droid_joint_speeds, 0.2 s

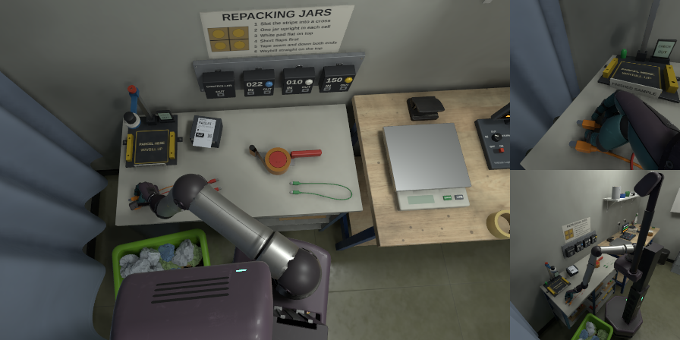R joints -63 86 13 71 -162 31 -151, 269 642 17, -24 59 -77, 93 37 0, 12, tips 15 28 125, 15 66 125, 6 44 74, -10 40 66, -21 39 59. Torso joints 866. Base. Camera 19 106 1353, 31 5 -95, 15 -99 0

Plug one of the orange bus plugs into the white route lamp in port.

[0.00, 0.03, 0.00, -0.03, -0.01, 0.00, 0.01, 0.87, 0.000, 0.000, 0.000, 0.000, 0.000, 0.000, 0.000, 0.000, 0.000, 0.000, 0.000, 0.000, 0.000, 0.000, 0.000, 0.000, 0.000, 0.000, 0.00]
